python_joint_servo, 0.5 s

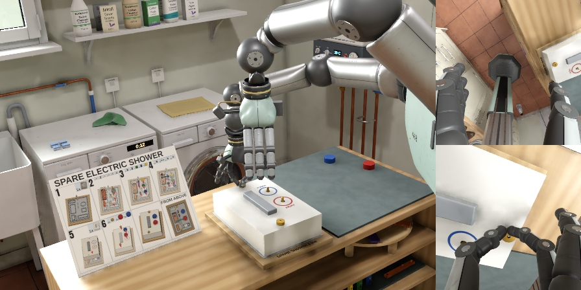R joints 80 59 -95 64 -75 1 130, 551 -531 124, 0 -1 -100, 82 -57 1, 0, tips 0 -11 143, 23 78 145, 0 5 143, -23 87 141. L joints 138 3 -116 94 -63 46 -89, 484 -29 439, 0 0 -100, 0 -100 0, 126, tips 0 76 145, 23 -74 147, 0 -74 147, -23 -74 147. Torso joints 908. Base. Camera 493 1000 903, 7 -92 -38, -100 -5 -6
right.servo_j([1.401, 1.031, -1.659, 1.112, -1.316, 0.018, 2.269])
right.gripper.move(0.000)
right.move_thumb(0.000, -0.011, 0.143)
right.move_index(0.023, 0.078, 0.145)
right.move_middle(0.000, 0.005, 0.143)
right.move_ring(-0.023, 0.087, 0.141)
left.servo_j([2.407, 0.052, -2.024, 1.641, -1.108, 0.804, -1.556])
left.gripper.move(0.126)
left.move_thumb(0.000, 0.076, 0.145)
left.move_index(0.023, -0.074, 0.147)
left.move_middle(0.000, -0.074, 0.147)
left.move_ring(-0.023, -0.074, 0.147)
torso.move(0.908)
base.move(0.000, 0.000, 0.000)

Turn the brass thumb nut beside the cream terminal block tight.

right.servo_j([1.445, 1.044, -1.689, 1.138, -1.334, 0.028, 2.285])
right.gripper.move(0.027)
right.move_thumb(0.000, -0.025, 0.145)
right.move_index(0.023, 0.100, 0.132)
right.move_middle(0.000, 0.023, 0.146)
right.move_ring(-0.023, 0.100, 0.132)
left.servo_j([2.406, 0.056, -2.025, 1.644, -1.107, 0.802, -1.556])
